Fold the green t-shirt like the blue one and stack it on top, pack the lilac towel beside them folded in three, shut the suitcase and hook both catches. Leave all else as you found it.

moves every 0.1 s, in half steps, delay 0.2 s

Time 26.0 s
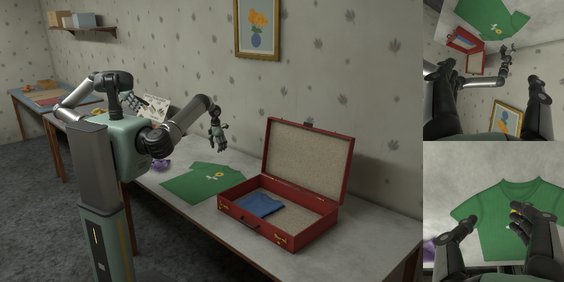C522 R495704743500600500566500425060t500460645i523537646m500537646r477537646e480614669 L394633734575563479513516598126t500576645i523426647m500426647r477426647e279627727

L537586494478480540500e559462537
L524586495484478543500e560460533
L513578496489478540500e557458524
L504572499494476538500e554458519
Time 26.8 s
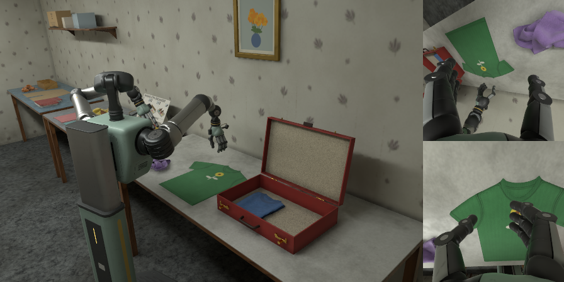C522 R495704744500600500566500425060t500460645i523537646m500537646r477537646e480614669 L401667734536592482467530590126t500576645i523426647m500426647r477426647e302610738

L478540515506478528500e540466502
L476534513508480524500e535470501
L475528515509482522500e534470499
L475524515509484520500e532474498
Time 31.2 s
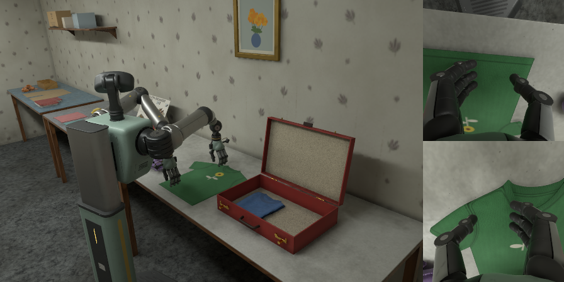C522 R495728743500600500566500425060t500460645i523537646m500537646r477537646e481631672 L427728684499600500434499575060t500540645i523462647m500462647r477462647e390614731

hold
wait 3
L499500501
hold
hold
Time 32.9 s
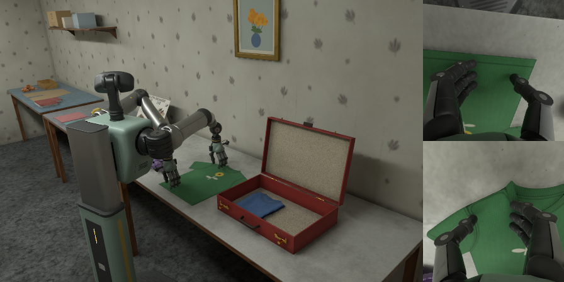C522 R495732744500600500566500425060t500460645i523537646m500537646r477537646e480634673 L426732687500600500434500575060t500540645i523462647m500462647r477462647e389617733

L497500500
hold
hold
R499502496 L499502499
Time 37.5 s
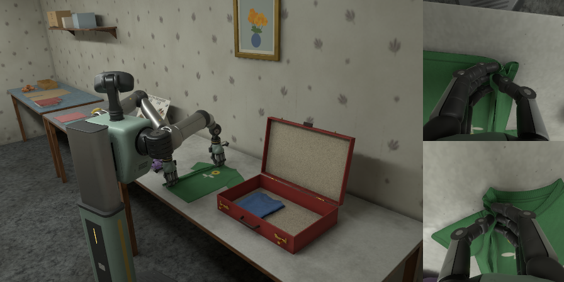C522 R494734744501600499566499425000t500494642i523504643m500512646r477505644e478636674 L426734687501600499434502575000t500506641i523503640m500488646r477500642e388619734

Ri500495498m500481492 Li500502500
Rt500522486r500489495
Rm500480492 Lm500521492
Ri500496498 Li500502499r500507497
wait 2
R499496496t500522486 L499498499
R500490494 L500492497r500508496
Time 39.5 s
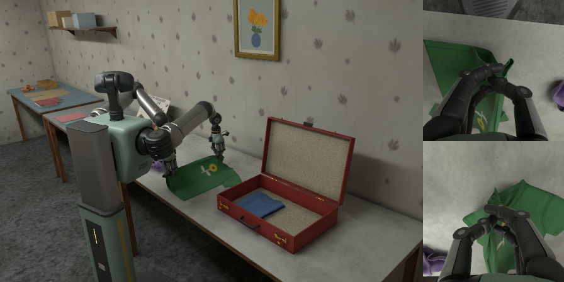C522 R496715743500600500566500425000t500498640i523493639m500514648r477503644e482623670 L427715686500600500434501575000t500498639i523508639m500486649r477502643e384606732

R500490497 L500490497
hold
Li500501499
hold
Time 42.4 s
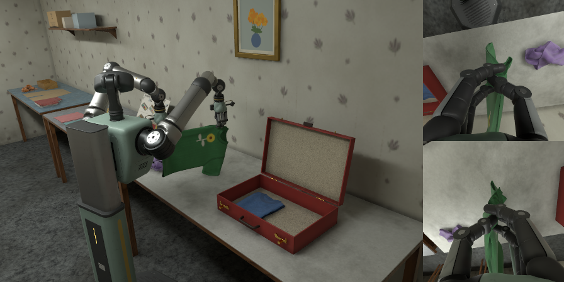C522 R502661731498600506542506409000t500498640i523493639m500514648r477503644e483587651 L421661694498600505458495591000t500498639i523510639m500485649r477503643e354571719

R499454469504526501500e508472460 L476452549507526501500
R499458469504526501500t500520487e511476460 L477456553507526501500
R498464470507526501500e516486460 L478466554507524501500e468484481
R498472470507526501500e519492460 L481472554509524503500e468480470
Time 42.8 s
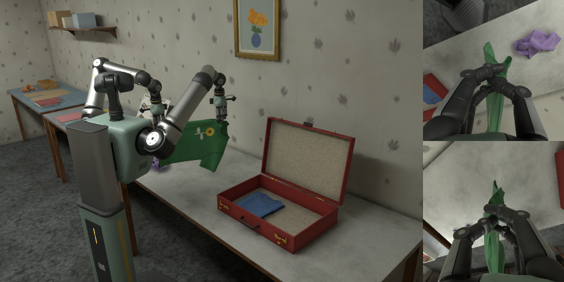C522 R502651725498599510524510404000t500499640i523493639m500514648r477503644e485580641 L417651703498600510476490597000t500497639i523510639m500485649r477503642e344566715

R498480473507526501500r500489494e515490464 L485480553509526503500e474484475
R498486476506526500500i500499500e512488464 L490486554508526500500e481492490
R495490479506526500500m500475489r500488494e515492467 L494490561508526500500e486498500
R494492480506526500500 L497492564508526500500e492502503
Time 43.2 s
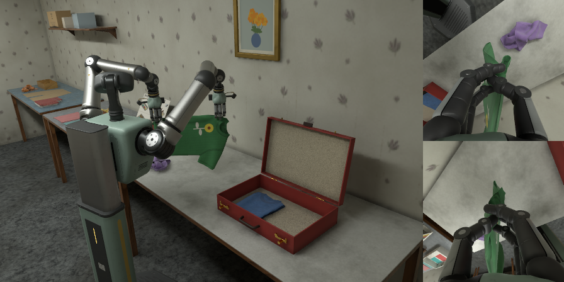C522 R502645719500599516505516401000t500499640i523493639m500515648r477503644e489577631 L413646715499599515495485599000t500497639i523510639m500485649r477503642e338563710

R495492482507526498500t500520486 L503494566508526500500e497508511
R495494482507526498500 L507494565510524498500e502512518
R495496485507526501500 L510496565510524498500e503510517
R497496489507526501500 L511498563507524498500e504510513
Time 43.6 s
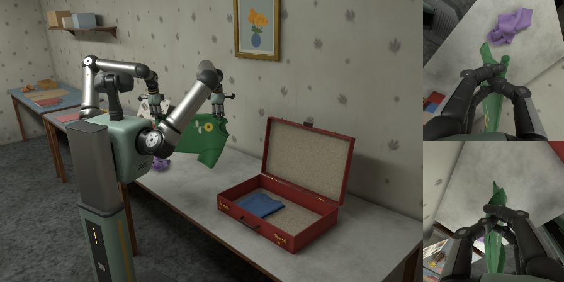C522 R501644715504598520486521403000t500499640i523492639m500515648r477502644e493577624 L414644729503598519514480597000t500497639i523510639m500485649r477503642e336565712

R497498492507524498500 L514500563507524498500
R496498496507522496500 L515500562508522497500
R496498499506522497500 L517498563510522496500
R496498499506522497500 L518500562507520496500e509518525
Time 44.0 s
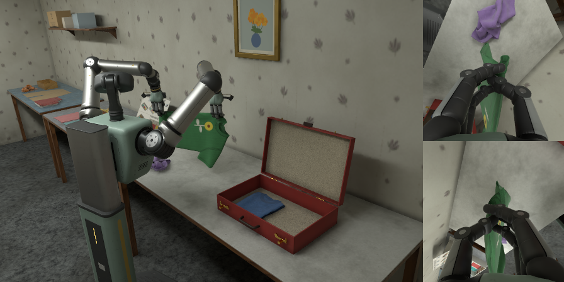C522 R501644714507597524470525408000t500500640i523492639m500515648r477502644e495578621 L416644741507597523530476593000t500497639i523510639m500485649r477503642e337566714

R496500499506522497500e493492499 L521502562507520496500e512524534
R496498501506520497500e486484497 L522502560508520497500e516522529
R493498502506518497500 L521500551508518497500
R494498500506516497500 L518500542506514497500
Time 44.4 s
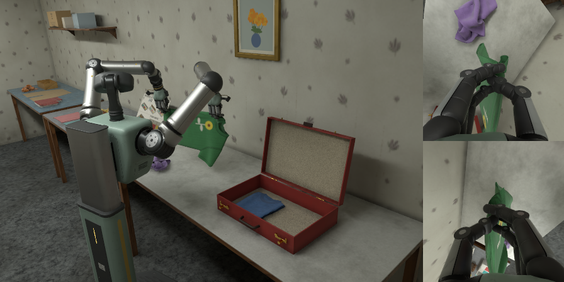C522 R500644714514595527455531416000t500500640i523492639m500515648r477503644e494576619 L422644757515595526545470584000t500497639i523510639m500485649r477503642e339570720

R497500500503512497500 L515498531506510497500
R497500500501508499500 L512500522504506499500
L506500511501504499500e510512513
L501500501
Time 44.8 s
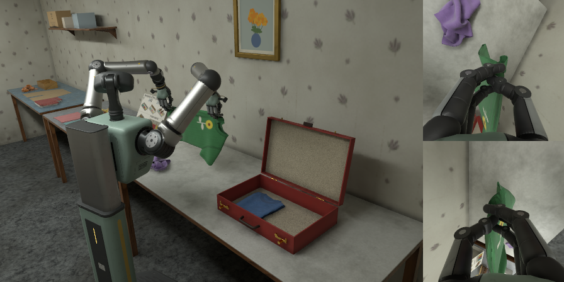C522 R499644715519594528447534422000t500500640i523492639m500515648r477503644e493576620 L425643766519594528553466578000t500497639i523510639m500485649r477503642e341572722

hold
hold
hold
hold
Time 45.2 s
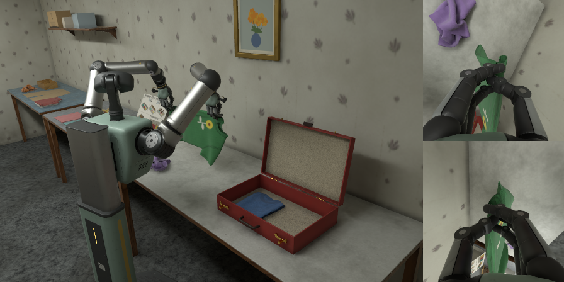C522 R499644715519594528446534423000t500500640i523492639m500515648r477503644e493576620 L426643767519594528554466577000t500497639i523510639m500485649r477503642e341573723

B497502491
B492505474
B486509456
B482511444
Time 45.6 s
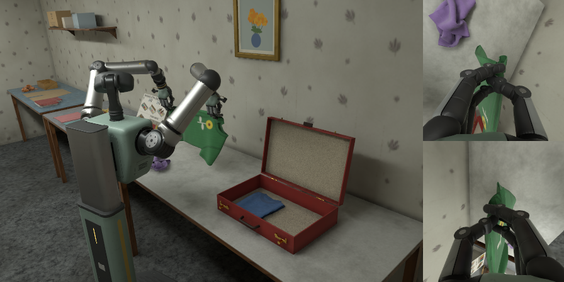C522 R500644713520594528445534424000t500500640i523492639m500515648r477503644e492576615 L428644766520594527556466576000t500497639i523510639m500485649r477503642e342573723

B480512441
B482511444
R500500500 B486509455
Rt500519487 B492505473
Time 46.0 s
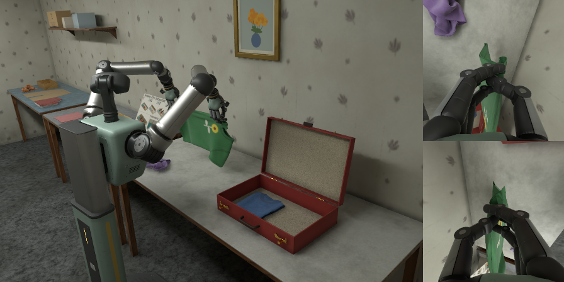C522 R506643687524594525433535434000t500500640i523492639m500515648r477503644e481576592 L443643751524594524567466566000t500497639i523510639m500485649r477503642e352573724

hold
hold
hold
hold
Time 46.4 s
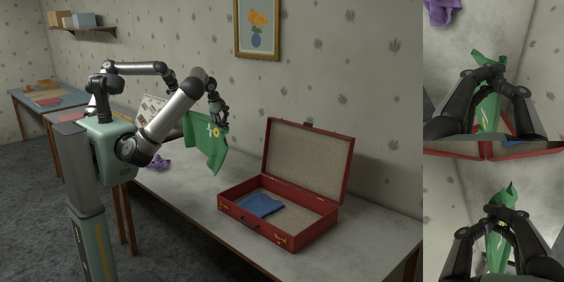C522 R507644677526594523429534439000t500500640i523492639m500515648r477503644e478576587 L449643745526594522572466561000t500497639i523510639m500485649r477503642e356573724

hold
hold
hold
hold
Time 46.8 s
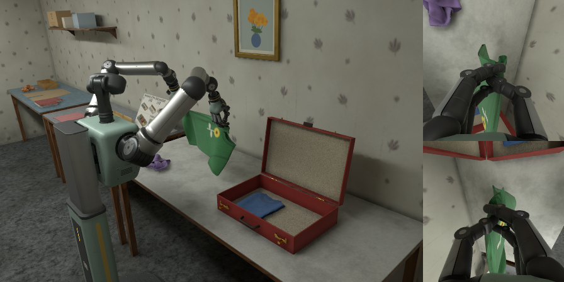C522 R507644677526594523429534439000t500500640i523492639m500515648r477503644e478576587 L449643745526594522572466561000t500497639i523510639m500485649r477503642e355573724

L499500499500500500500
R499498499
L497498497
hold
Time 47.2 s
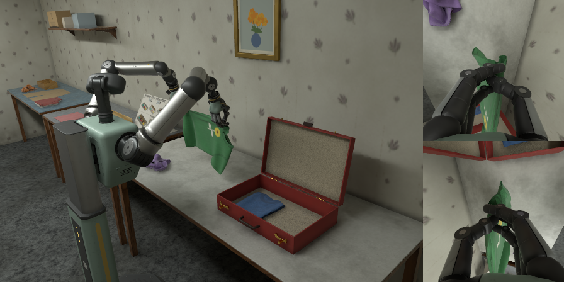C522 R507644677526594523429534439000t500500640i523492639m500515648r477503644e478576587 L449643745526594522572466561000t500497639i523510639m500485649r477503642e355573724

hold
hold
hold
hold
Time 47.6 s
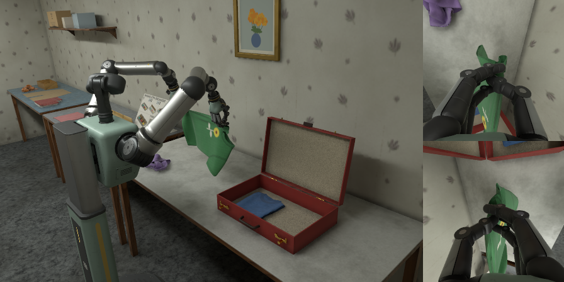C522 R507643677526594523429534439000t500500640i523492639m500515648r477503644e478576587 L449643745526594522572466561000t500497639i523510639m500485649r477503642e355573724

hold
hold
hold
hold
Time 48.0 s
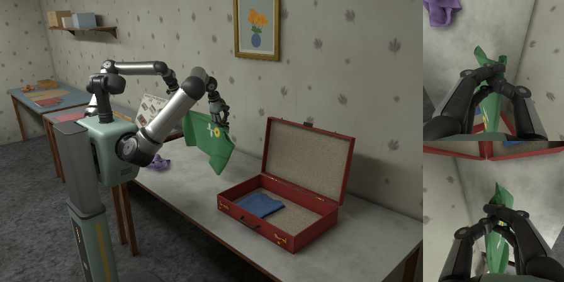C522 R507644677526594523429534439000t500500640i523492639m500515648r477503644e478576587 L449643745526594522572466561000t500497639i523510639m500485649r477503642e355573724

hold
hold
hold
hold
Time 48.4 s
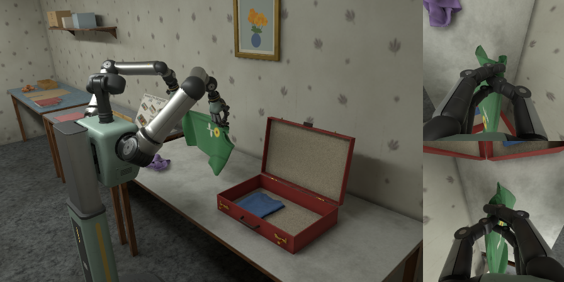C522 R507644677526594523429534439000t500500640i523492639m500515648r477503644e478576587 L449643745526594522572466561000t500497639i523510639m500485649r477503642e355573724

hold
hold
hold
hold
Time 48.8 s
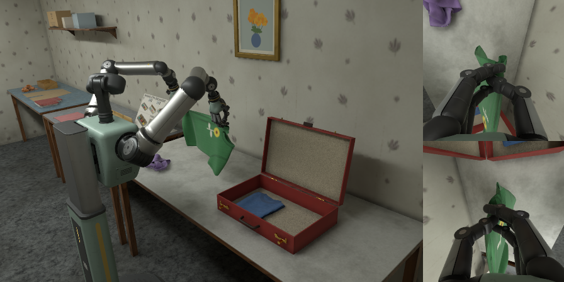C522 R507644677526594523429534439000t500500640i523492639m500515648r477503644e478576587 L449643745526594522572466561000t500497639i523510639m500485649r477503642e355573724

hold
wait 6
R506498503501500499500 L504500504
R513498510 L513500510501498499500
R524500518503500497500 L523500517503498497500
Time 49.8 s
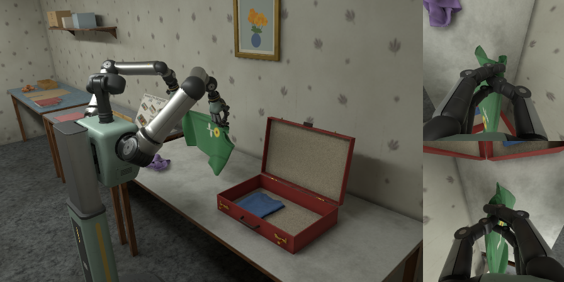C522 R508643678526594523429535439000t500500640i523492639m500515648r477503644e478576587 L449643746526594522572466561000t500497639i523510639m500485649r477503642e356573724

R533500526504500496500 L530500523504498496500
R540500533503500494500 L537502533504498493500
R546500539504500493500 L543502539504498493500e540526513
R550500543505500491500 L546502542504498493500e545528510
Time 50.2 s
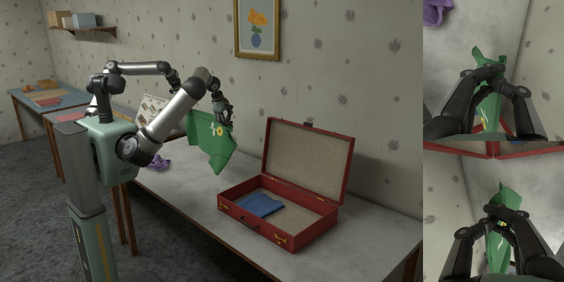C522 R514644684528593525430538439000t500500640i523492639m500515648r477503644e478577592 L456643751528593525570462560000t500497639i523510639m500485649r477503642e361574724

R550500540505500491500 L547504540507498493500e544524503
R549500539506500494500 L549502539507498493500
R550498540506498494500 L547502540505498491500
R555504544505498491500 L552506544505498491500e552538506
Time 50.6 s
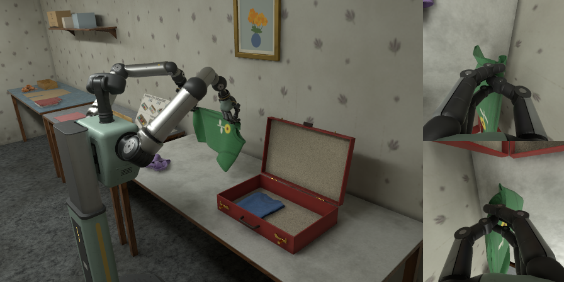C522 R525644693533590528432543441000t500500640i523492639m500515648r477503644e479580601 L467644761532590528568457559000t500497639i523510639m500485649r477503642e369579725

R559508548505500491500e508538558 L555512550507498493500e561544503
R559514548507500493500 L556518548507498493500t500483488r500509496
R553520543507500493500 L552522544505498491500
R533522523504500493500 L533524526m500529487e534540505
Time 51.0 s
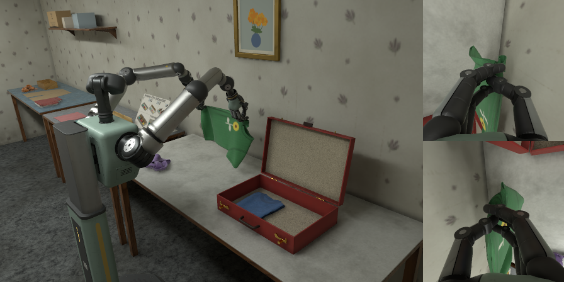C522 R538646704536587532434549442000t500500640i523492639m500515648r477502644e480587612 L479646771537587532566451557000t500497638i523510639m500485649r477503643e380586725

R510522507 L510524510503500497500r500509495e516532512
R487526488 L486526489i500501500e492518520
R471532472499500501500 L467532474499498501500
R458536460497500503500 L455538463496498501500
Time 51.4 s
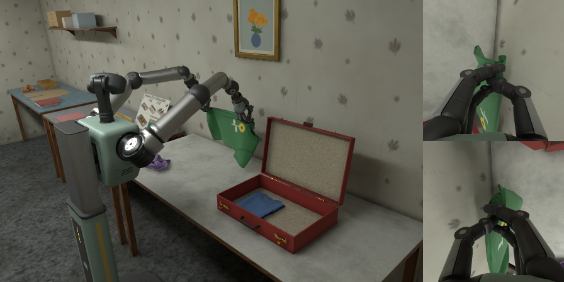C522 R541652707539586534436551443000t500500640i523492639m500515648r477502644e481590614 L483651774539586534565449556000t500497638i523510639m500485649r477504643e382591728

R450540454497500503500 L451542456494498503500
R447542452496500504500 L445544453496498504500t500482488
R448542453496500504500 L447542454496498504500
R451540456497500506500 L450540457496500504500
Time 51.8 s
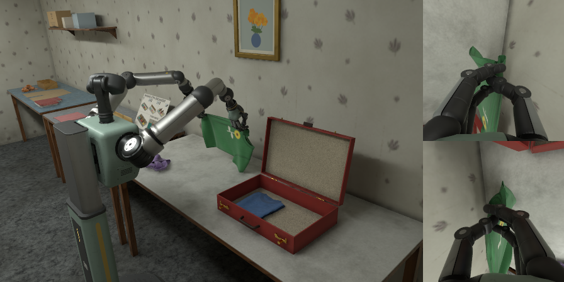C522 R531660699537587532435549442000t500500640i523492639m500515648r477502644e486590603 L473660765536587532566452557000t500497639i523511639m500485649r477504643e373591734

R454538458496500507500 L453540460494500506500m500530487
R457538461494500506500 L457538461494498506500t500482487
R455540460494500506500e508504483 L457538461494498506500e482506513
R457538458494500506500 L455538463493498504500i500501500e480506512
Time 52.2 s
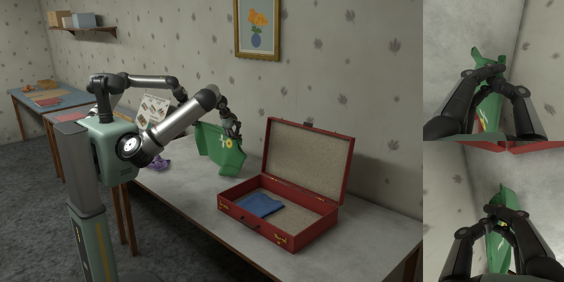C522 R521669690534589530433545441000t500500640i523492639m500515648r477502644e489592596 L463669757533590529568456559000t500496639i523511639m500484650r477504643e366593738

R455536460494500506500 L454538461494500506500
R455538460494500506500 L454538461494500506500
R455538460494500506500 L455538460496498504500r500510495
R458538460494500506500 L457538461496498504500
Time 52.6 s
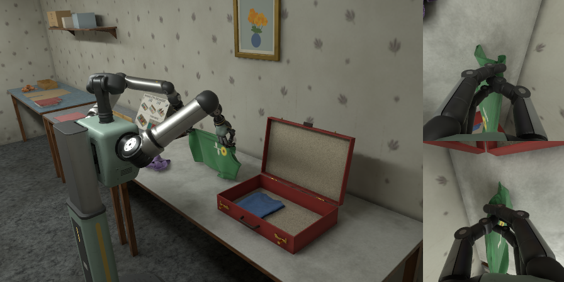C522 R512677682530592527431540440000t500500639i523492639m500515648r477502644e491593591 L454677749530592526570461560000t500496639i523512639m500485650r477504643e361594740

R457538461494500506500 L457538461494498506500
R457540461494500506500 L457540461493498507500r500510494
R457540461493500507500 L457542461494500506500
R458540463493500507500e506510494 L457542464494500506500e495512509
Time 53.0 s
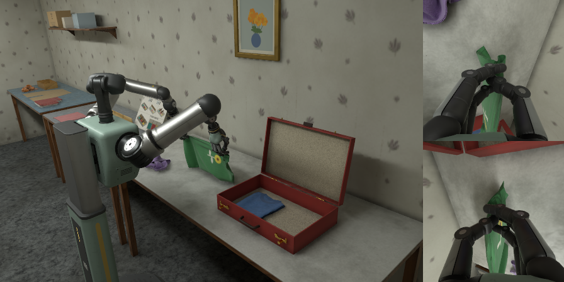C522 R503685674527594523430535438000t500501639i523492639m500515648r477502644e493595587 L445685741526594523571466562000t500496639i523512639m500485650r477504644e358597743

R458542463493500507500e506510497 L457540464493498507500
R458542463493500507500e508514497 L458540463493498507500
R460542461493500507500e508516497 L458542463493500507500
R460542461493500507500 L458544463493500507500m500531486
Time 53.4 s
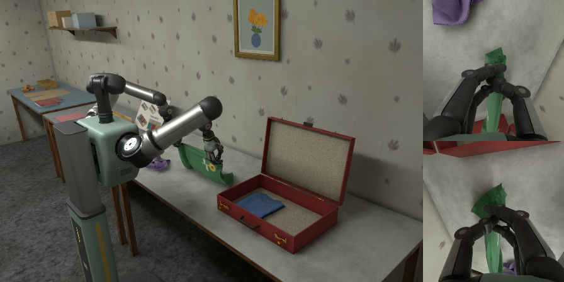C522 R495694667522596519428529437000t500501639i523492639m500515648r477502644e494598586 L436694733521596519572471563000t500496639i523512639m500484650r477504643e357599744

R458542463493500507500 L458542463493498507500
R458542463493500507500 L457542464493498507500
R458542463493500507500 L457544464493498507500
R458542463495500509500 L458544463493498507500
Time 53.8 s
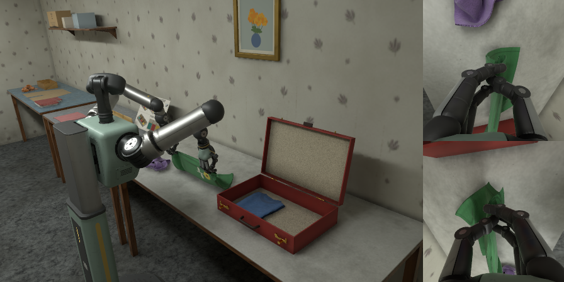C522 R486704659517597515427523436000t500501639i523492639m500515648r477502644e496601586 L427703726516598515574478564000t500496639i523512639m500485650r477504643e356603746

R458544463495500509500 L458544463494500506500e507520507
R460542461493500507500i500499500 L458542463493500507500e507518507
R460542461492500509500 L458542463493498507500e510522507
R458544463492500509500t500519487r500488494 L458544463493498507500e510526507
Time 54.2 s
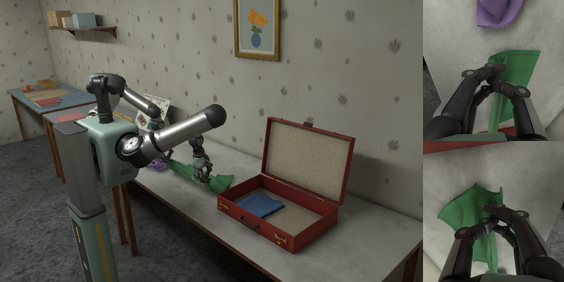C522 R478713652512599511425516435000t500501639i523492639m500515648r477502644e498606586 L419713718511599510575485565000t500496639i523512639m500485650r477504643e357607748

R458544463493500507500m500474489 L458544463493500507500
R458542463493498507500e513548507 L460542464493500507500
R460540464493498507500 L458540463492498509500
R463536467493500507500 L463536467493498507500
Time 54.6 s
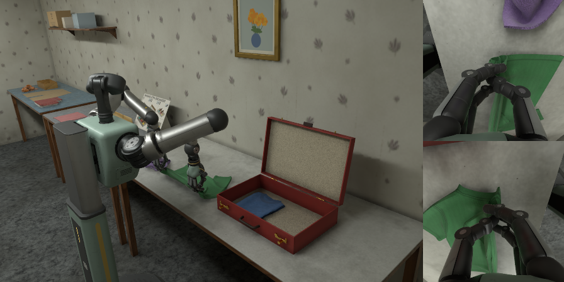C522 R469722644506600505425508435000t500501639i523492639m500515649r477502644e500613588 L410722711506600505575492565000t500496639i523512639m500485650r477504643e360612749

R471528472493500507500 L468528472494500506500
R477520478494500506500 L476522479494500506500
R483514483496500504500 L483516483496498504500e504524504
R490506490 L490508490e497518506
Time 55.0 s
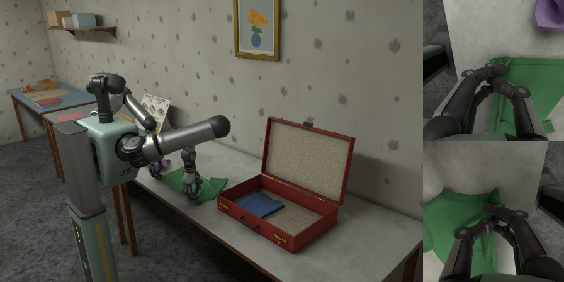C522 R463728639502600501425502434000t500501639i523491639m500515649r477502644e501618589 L404728706502600501576498565000t500496639i523512639m500485650r477504643e361616750

hold
R499500496
hold
hold
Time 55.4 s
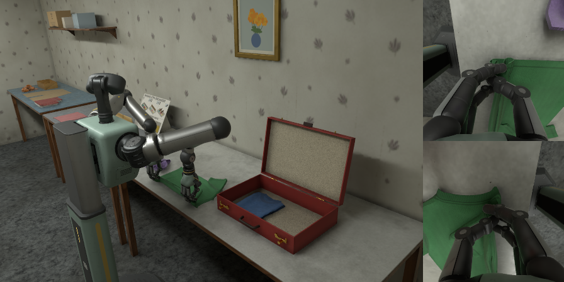C522 R461730637500600500425500434000t500501639i523491639m500515649r477502644e501619589 L403729704500600500575500566000t500496639i523512639m500485650r477505643e361619750

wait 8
Rt500517488i500501501m500475489r500489494 L497500497t500483488i500499500m500529487r500508495
R497500497t500504496i500512504m500486493r500500498 L496500496t500497496i500487504m500517492r500496499
R494500494t500482504i500525507m500503497r500517502 L494500494t500520504i500469508m500498496r500478503
R493500493t500469505i500530506m500513498r500520502 L494500494t500531505i500464507m500487496r500472503
R493500493t500467506i500525504m500516499r500524502 L493500493t500536506i500475504m500484497r500475503
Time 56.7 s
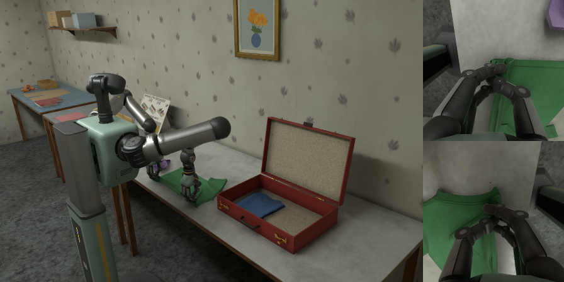C522 R461730637500600500425500434000t500500639i523497641m500515648r477504644e501620589 L402730704500600500575500566000t500498639i523506641m500485650r477502643e361620751

R493500493t500477503i500518502m500513500 L493500493t500525503i500483501r500481501
R493500493t500490501m500505500r500509500 L493500493t500512501m500494500r500490500
R491500495r500503500 L491500492t500503500r500496500
R491500495i500502500 L491500492
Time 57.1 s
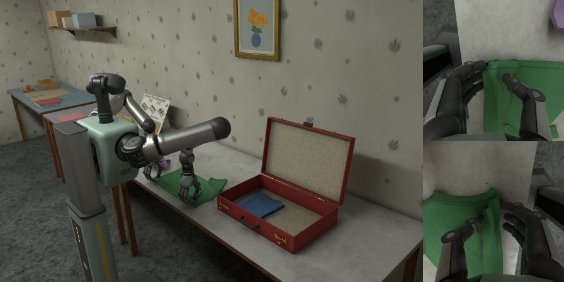C522 R460730636500600500425500434041t500470645i523526647m500529646r477528647e502620589 L401730703500600500575500566041t500530645i523475646m500471646r477473647e361620751

R490500493 L493500493m500501500
R493500493 L493500493
R494500494 L494500494
R496500496 L496500496
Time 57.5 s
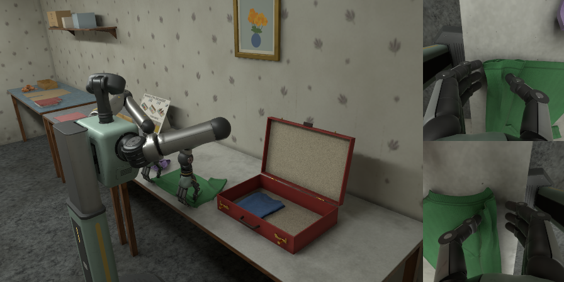C522 R458730635500600500425500434043t500469645i523529647m500529646r477530647e502620589 L399730701500600500575500566043t500531645i523471647m500470646r477471646e361620751

L496500496
R497500497
hold
hold
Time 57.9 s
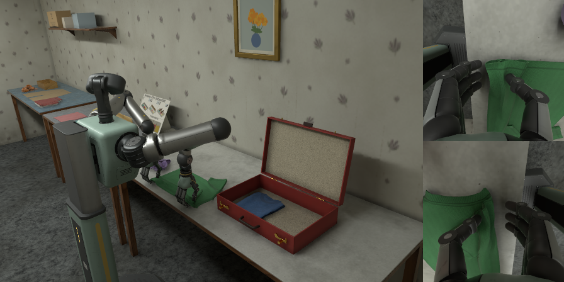C522 R458730634500600500425500434043t500469645i523529647m500529646r477530647e502621589 L399730701500600500575500566043t500531645i523471647m500471646r477471646e361621751

hold
hold
hold
R500498500
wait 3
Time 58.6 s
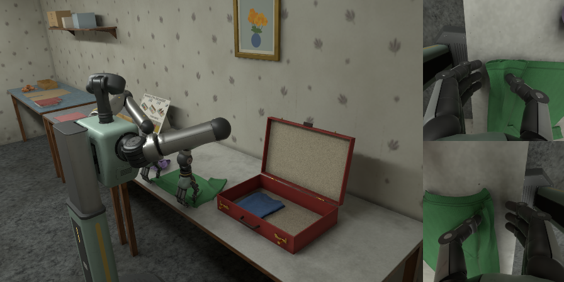C522 R458731634500600500425500434043t500469645i523529647m500529646r477530647e502621589 L399730701500600500575500566043t500531645i523471647m500471646r477471646e361621751

R500486500 L500486500
R501472501 L501472501
R500460503 L503458503
R501450504e493462487 L503450503
R507446510e491458486 L509446505
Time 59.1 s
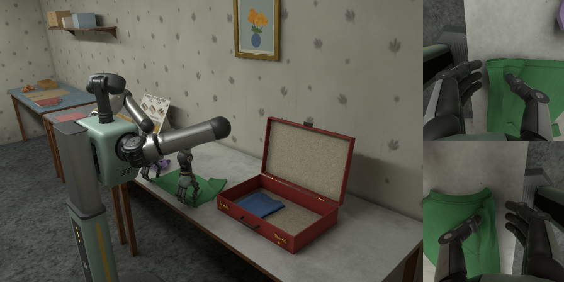C522 R458727634500600500425500434043t500469645i523529647m500529646r477530647e501617588 L399727701500600500575500566043t500531645i523471647m500471646r477471646e359617750

R513446515 L513446510
R516452521 L519450515
R522454529 L523454519
R526456533 L527456523e490472490
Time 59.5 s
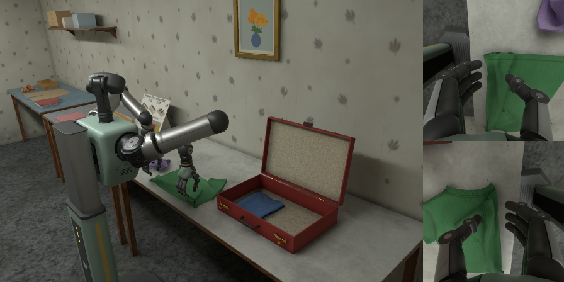C522 R460717636500600500425500434043t500469645i523529647m500529646r477530647e500611585 L401717703500600500575500566043t500531645i523471647m500471646r477471646e356611749

R532458539 L530458526e493472490
R538462545 L533460529
R542464549 L537464533
R549468556e491484527 L543468539
